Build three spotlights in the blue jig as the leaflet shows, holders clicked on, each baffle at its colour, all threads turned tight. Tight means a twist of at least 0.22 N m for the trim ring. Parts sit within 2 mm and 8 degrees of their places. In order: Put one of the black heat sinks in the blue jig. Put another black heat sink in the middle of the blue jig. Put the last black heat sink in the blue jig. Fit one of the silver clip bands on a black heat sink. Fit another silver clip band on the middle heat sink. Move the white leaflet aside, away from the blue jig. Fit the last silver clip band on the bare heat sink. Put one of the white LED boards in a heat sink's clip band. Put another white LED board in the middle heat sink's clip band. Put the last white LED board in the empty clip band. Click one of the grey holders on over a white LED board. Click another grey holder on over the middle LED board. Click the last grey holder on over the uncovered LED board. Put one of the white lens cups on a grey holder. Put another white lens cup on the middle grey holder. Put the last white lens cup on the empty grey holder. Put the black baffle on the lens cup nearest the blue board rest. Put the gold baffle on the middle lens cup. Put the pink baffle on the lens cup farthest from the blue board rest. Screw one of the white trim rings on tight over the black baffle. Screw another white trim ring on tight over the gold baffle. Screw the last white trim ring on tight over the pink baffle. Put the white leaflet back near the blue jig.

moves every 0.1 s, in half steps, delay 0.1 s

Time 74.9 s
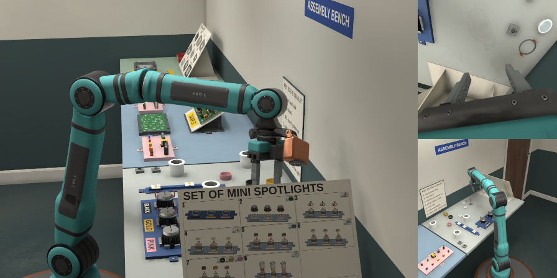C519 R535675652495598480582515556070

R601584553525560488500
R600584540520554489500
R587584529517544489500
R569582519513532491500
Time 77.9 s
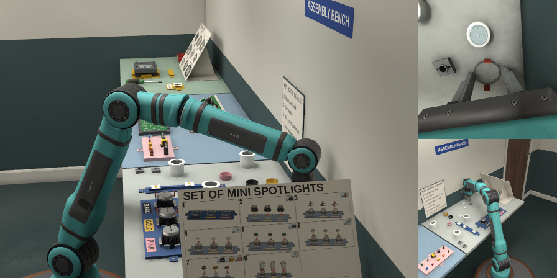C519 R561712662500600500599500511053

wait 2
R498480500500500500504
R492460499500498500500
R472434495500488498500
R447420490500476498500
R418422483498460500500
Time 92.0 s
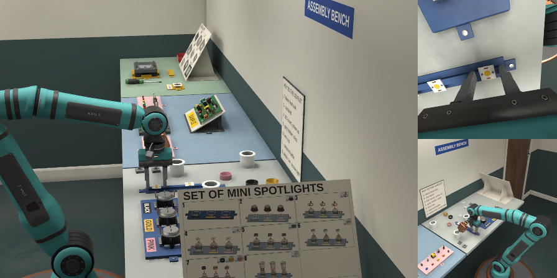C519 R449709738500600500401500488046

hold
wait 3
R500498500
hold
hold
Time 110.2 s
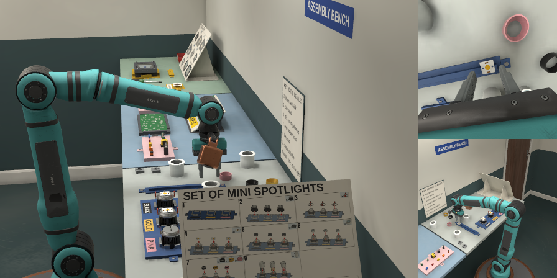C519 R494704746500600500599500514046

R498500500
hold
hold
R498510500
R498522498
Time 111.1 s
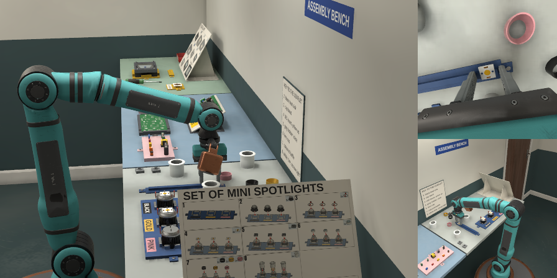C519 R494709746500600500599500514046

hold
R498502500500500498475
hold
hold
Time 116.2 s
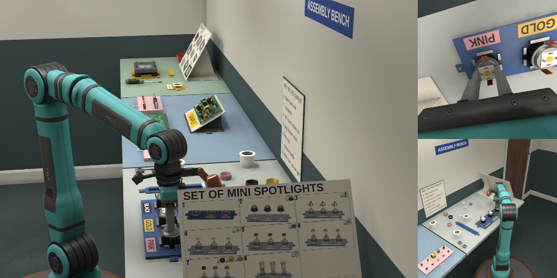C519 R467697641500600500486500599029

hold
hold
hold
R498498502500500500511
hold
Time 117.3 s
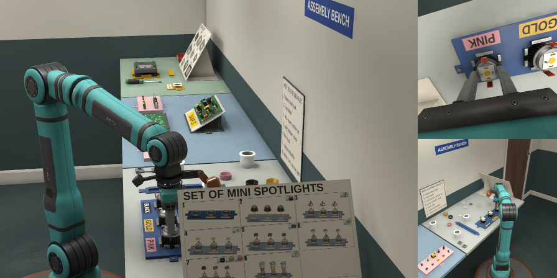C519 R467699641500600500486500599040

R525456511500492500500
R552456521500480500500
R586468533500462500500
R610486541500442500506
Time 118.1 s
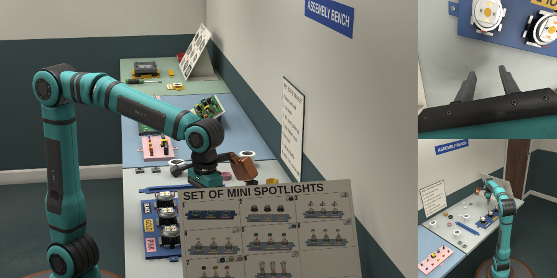C519 R496693652499600500434500575046

R626526547501402498500
R625528549502404499500
R627530548502408499500
R626530548502416499500
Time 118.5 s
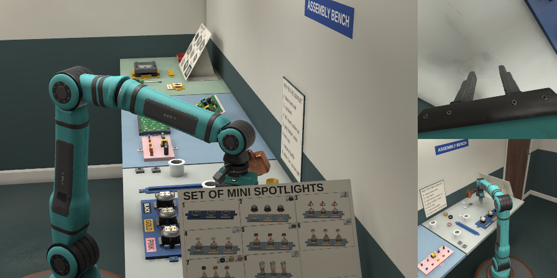C519 R518698660499600500404500527046

R619528546501428498500
R607524541500444498500
R581520533500464498500
R557514524500482500500
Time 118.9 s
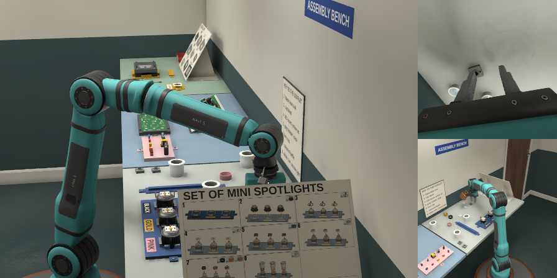C519 R536703666500600500400500493046

R529508513
hold
R502498502
R500496502500500498500
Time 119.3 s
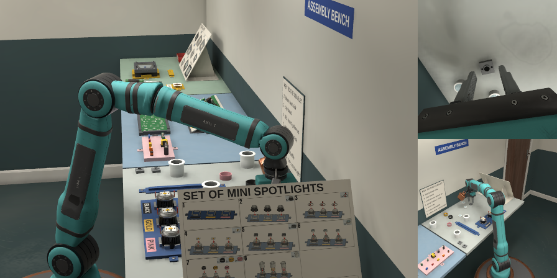C519 R542704668500600500401500488046

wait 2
R498508502
R498520502
R498528502
R498530502
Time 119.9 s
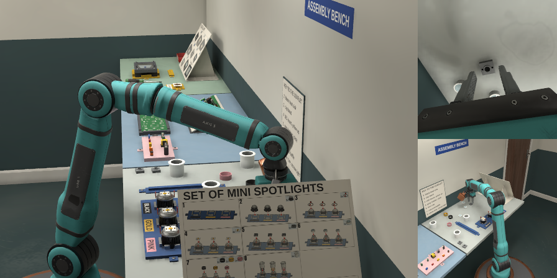C519 R542707668500600500401500488046

R498524502
R498518502
hold
R498502502
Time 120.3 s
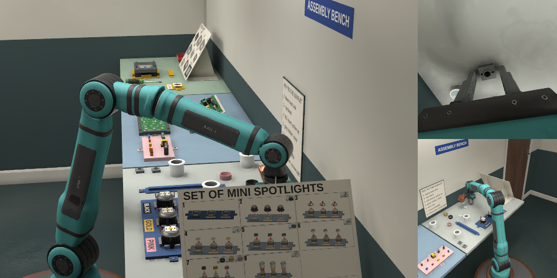C519 R542711668500600500401500488046

hold
R498498502500500500475
hold
hold
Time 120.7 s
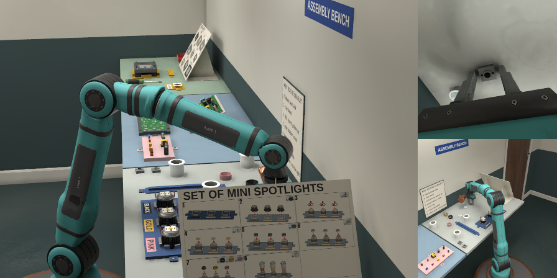C519 R542711668500600500401500488029

hold
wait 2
R498478502
R492456503
R472430511500512500500
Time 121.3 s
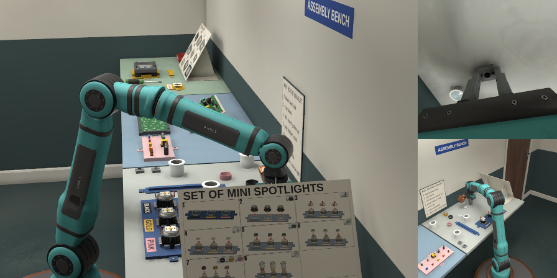C519 R542710668500600500401500488029

R447414522500526500500
R418418533500542500500
R395432542500554500500
R380450547500564500500
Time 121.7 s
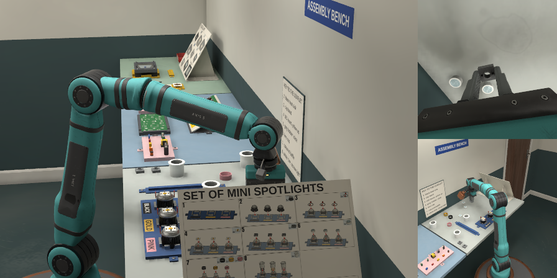C519 R530696673500600500400500509029

R374464550500572500500
R371472549500576500500
R371478551500580500500
R370482552501582502500
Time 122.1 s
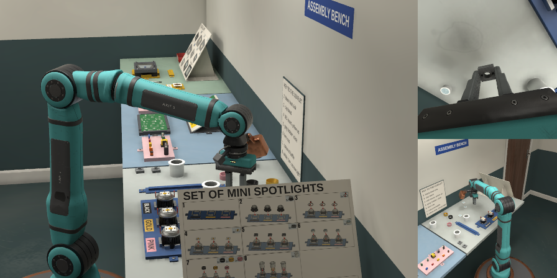C519 R508691681500600500414501551029

R369484550501582502500
R370488551500580500500
R370490552500578500500
R370494551500572500500
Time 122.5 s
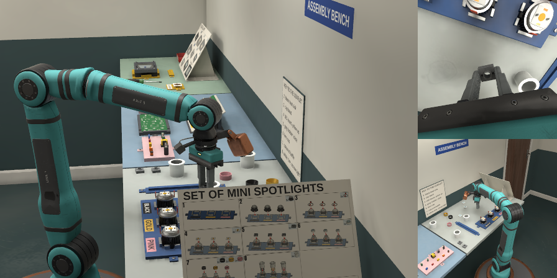C519 R486689690500600500449500586029

R371500551500566500500
R380508546500556500500
R393516541500544500500
R422522530500526500500
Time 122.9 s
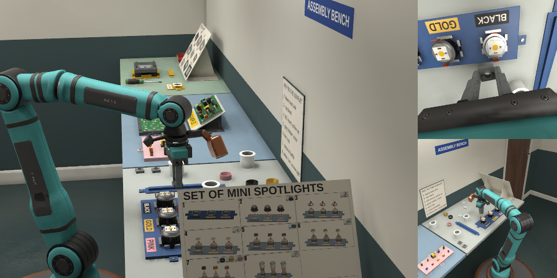C519 R465690698500600500482500598029

R452526518502514500500
R477520507
hold
hold
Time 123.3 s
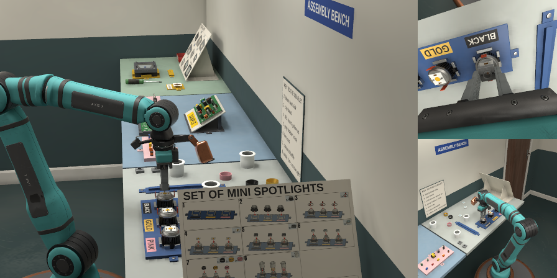C519 R459694700500600500488500599029

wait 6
R500502500498498500500
R500506500
R500510500500498500500
R498510500
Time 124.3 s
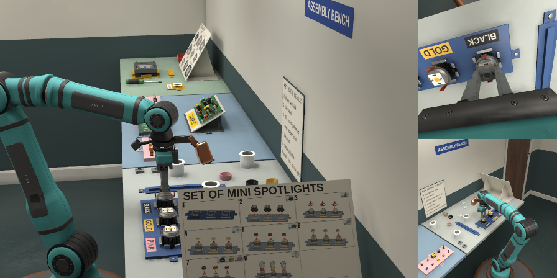C519 R459695700500600500487500599029

R498510500
R498512500
R498514500
R498514500
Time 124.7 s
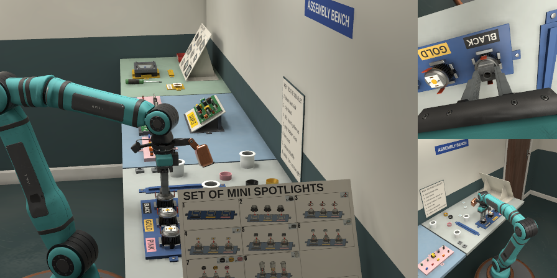C519 R459697700500600500487500599029

R498514500
R498518500
hold
hold
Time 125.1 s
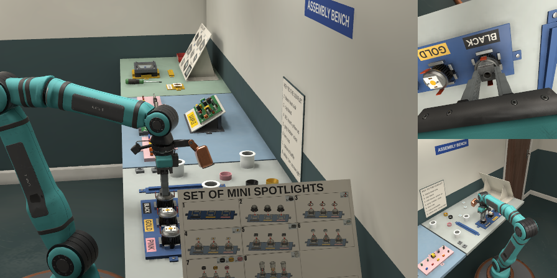C519 R459697700500600500487500599029

R498510500
R498504500
R498496500
R498492500
R498490500
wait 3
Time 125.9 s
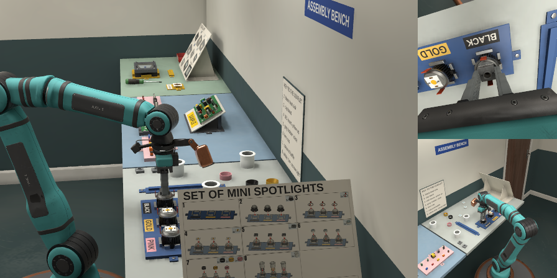C519 R459697701500600500487500599029

hold
R498502500
R498506500
hold
hold
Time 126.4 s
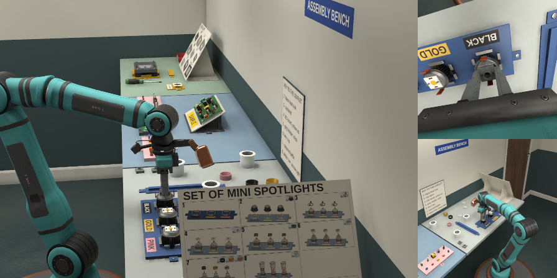C519 R459697701500600500487500599029

hold
R498500500500500500511
hold
hold
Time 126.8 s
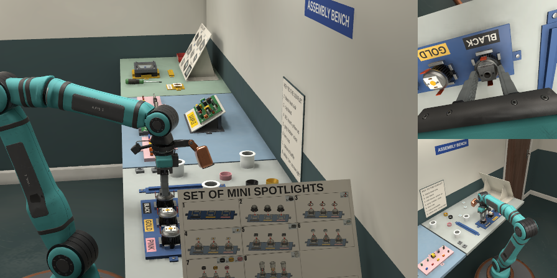C519 R459698701500600500487500599040

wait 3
R498484500
R496470501
R484456516500504500500
R467454538500512500500
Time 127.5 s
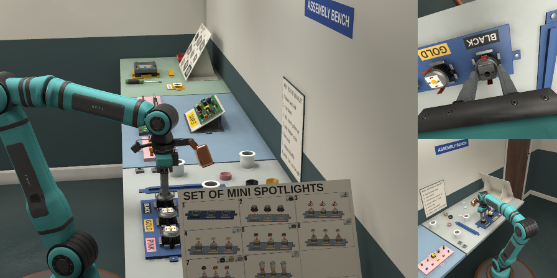C519 R459695701500600500487500599040

R449464568500528500500
R438480592500542500506
R439498604500554500500
R445508610502560500500
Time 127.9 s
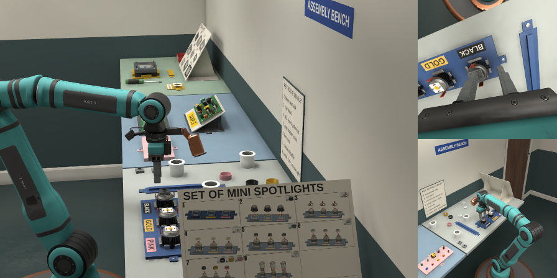C519 R452690710500600500501500600043

R456516608502564500500
R463518609502568500500
R471522608502568499500
R479522608502570499500
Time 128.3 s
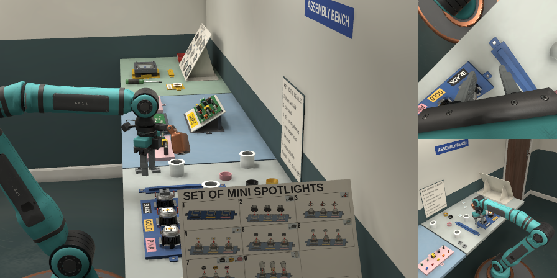C519 R443692731500600499542501591046

R486524610503570501500
R492526614503572501500
R497528620503572500500
R507530626501570501500
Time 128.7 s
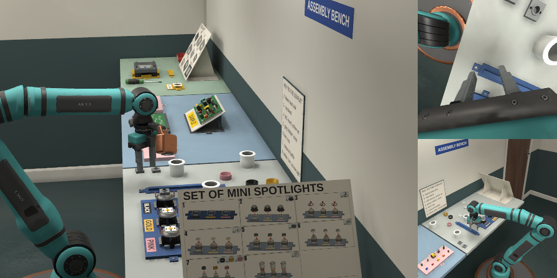C519 R441696748501600499572500569046

R514530629503566502500
R522530621503556502500
R523528609502544501500
R519522584502528501500
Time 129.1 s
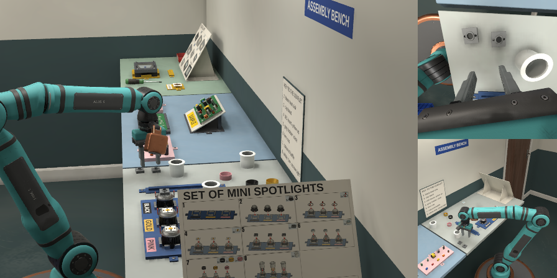C519 R443701771500600499594500533046

R512518562502516501500
R505510535
hold
R499500504
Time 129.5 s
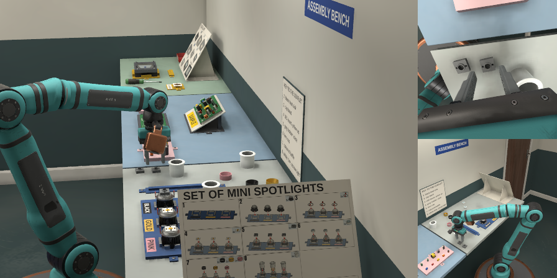C519 R445704781500600499597500523046

hold
hold
R498510500
R498520500
R498528500500498500500
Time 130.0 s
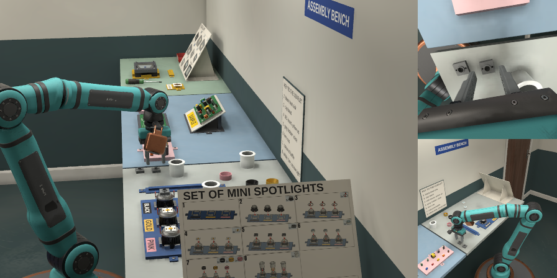C519 R445705782500600500597500523046

R498530500
R498526500
R498520500
R498510500
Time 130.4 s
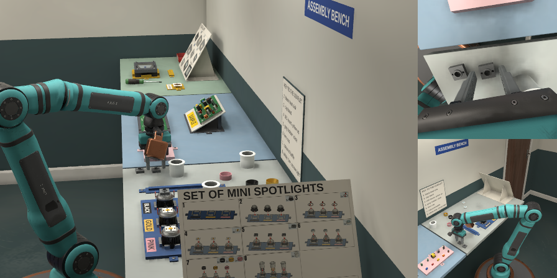C519 R445711782500600500597500524046

hold
hold
R498498500500500500475
hold
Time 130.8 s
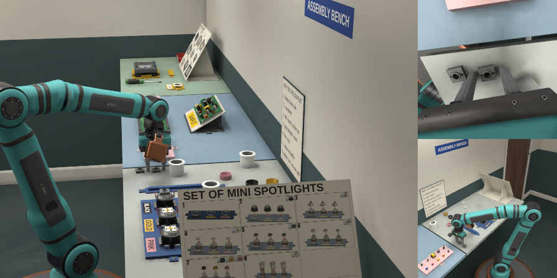C519 R445712782500600500597500524046

hold
hold
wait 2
R498480500
R500460494
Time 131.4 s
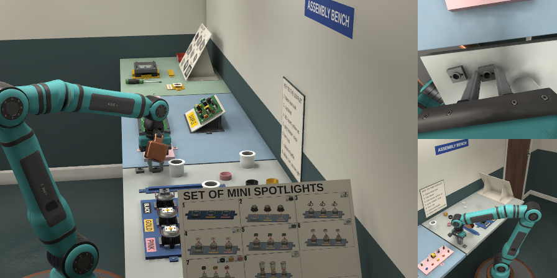C519 R445711782500600500597500524029

R503434470500492498500
R506422442500484500500
R513424410500472500500
R516438390500464500500
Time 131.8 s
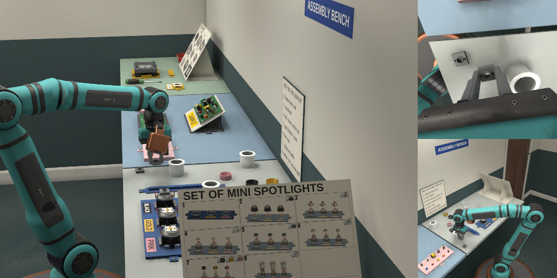C519 R446701776500600500595500530029

R517454375498456499500
R519466369498452499500
R519474367496448498500
R520480368497446498500
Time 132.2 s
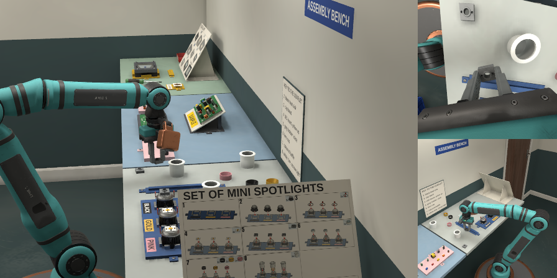C519 R450692752499600501582500557029

R518484371497444498500
R518486372498442499500
R519488373499442499500
R519490371497442500500
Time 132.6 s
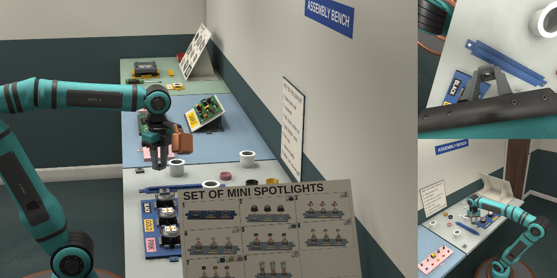C519 R453690733500600501562499579029

R519492368496440498500
R520492365497440499500
R521494362497442499500
R521496360497444499500
